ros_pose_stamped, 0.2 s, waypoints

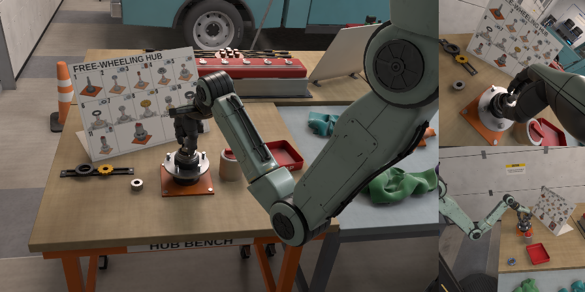R 627 -62 130, 0 0 -100, 93 -36 0, 39, tips 20 27 149, 31 85 150, 8 85 150, -14 48 80. Camera -103 557 774, 58 -59 -56, -68 -73 7
pose: {position: {x: 0.6268, y: -0.0618, z: 0.1297}, orientation: {x: -0.826, y: -0.564, z: -0.002, w: 0.002}}
gripper: {position: 0.0391}
thumb: {thumb_x: 0.0196, thumb_y: 0.0266, thumb_z: 0.1485}
index: {index_x: 0.0307, index_y: 0.0850, index_z: 0.1497}
middle: {middle_x: 0.0084, middle_y: 0.0848, middle_z: 0.1496}
ring: {ring_x: -0.0137, ring_y: 0.0484, ring_z: 0.0799}

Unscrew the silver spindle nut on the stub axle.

pose: {position: {x: 0.6273, y: -0.0610, z: 0.1292}, orientation: {x: -0.946, y: -0.324, z: 0.000, w: -0.001}}
gripper: {position: 0.0394}
thumb: {thumb_x: 0.0199, thumb_y: 0.0269, thumb_z: 0.1486}
ring: {ring_x: -0.0136, ring_y: 0.0484, ring_z: 0.0801}
